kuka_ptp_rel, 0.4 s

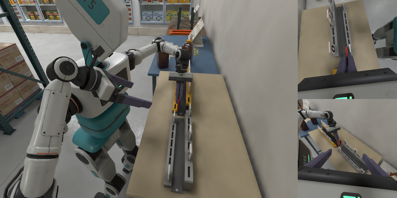R joints 89 47 -27 136 -73 89 39, 310 -67 385, 40 68 -61, 85 -52 -3, 128. L joints 83 83 -74 126 -72 74 -31, 374 244 141, 13 -44 -89, -96 -29 0, 6. Torso joints 366. Base. Camera 575 -461 734, -38 68 -62, 89 46 -3

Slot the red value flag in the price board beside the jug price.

R: PTP_REL {A1 -0.04, A2 -0.01, A3 -0.03, A4 -0.03, A5 -0.04, A6 -0.01, A7 -0.05}
L: PTP_REL {A1 -5.48, A2 14.04, A3 -3.00, A4 -0.46, A5 3.06, A6 -3.66, A7 -17.02}
L: GRIP(0.0)
